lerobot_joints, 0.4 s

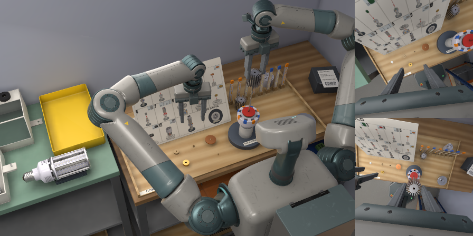R joints 133 35 -98 101 -52 100 -112, 499 -165 392, 0 0 -100, -1 -100 0, 51. L joints 124 28 -104 112 119 -82 63, 500 86 247, 0 0 -100, -27 -96 0, 68. Torso joints 570. Base. Camera -465 514 1468, 61 -23 -76, -38 -93 -2
{"right_j1.pos": 133.1, "right_j2.pos": 34.8, "right_j3.pos": -97.8, "right_j4.pos": 101.2, "right_j5.pos": -52.1, "right_j6.pos": 99.9, "right_j7.pos": -112.1, "right_grip.pos": 40, "left_j1.pos": 123.9, "left_j2.pos": 27.6, "left_j3.pos": -104.1, "left_j4.pos": 112.0, "left_j5.pos": 118.8, "left_j6.pos": -81.9, "left_j7.pos": 62.9, "left_grip.pos": 53, "t1.pos": 570.1, "forward.pos": 0.0, "left.pos": 0.0, "turn_left.pos": 0.0}

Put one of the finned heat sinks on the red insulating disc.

{"right_j1.pos": 132.2, "right_j2.pos": 35.6, "right_j3.pos": -99.0, "right_j4.pos": 104.0, "right_j5.pos": -53.2, "right_j6.pos": 97.5, "right_j7.pos": -111.4, "right_grip.pos": 32, "left_j1.pos": 123.9, "left_j2.pos": 27.6, "left_j3.pos": -104.1, "left_j4.pos": 112.0, "left_j5.pos": 118.8, "left_j6.pos": -81.9, "left_j7.pos": 62.9, "left_grip.pos": 53, "t1.pos": 570.2, "forward.pos": 0.1, "left.pos": 0.0, "turn_left.pos": 0.0}
